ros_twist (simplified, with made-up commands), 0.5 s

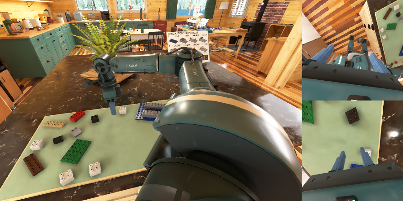R 437 -435 76, -1 0 -100, 69 -73 -1, 46. L 312 164 486, 0 0 -100, 0 -100 0, 110. Base. Head -64 35. Camera 68 -79 460, 36 -73 -57, -90 -44 0

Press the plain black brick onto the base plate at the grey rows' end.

right_twist: {linear: {x: 0.142, y: 0.082, z: -0.018}, angular: {x: -0.01, y: 0.00, z: 0.30}}
right_gripper: {position: 0.046}
left_twist: {linear: {x: 0.000, y: 0.000, z: 0.000}, angular: {x: 0.00, y: 0.00, z: 0.00}}
left_gripper: {position: 0.110}
cmd_vel: {linear: {x: 0.000, y: 0.000}, angular: {z: 0.000}}
head: {pan: 0.00, tilt: 0.00}
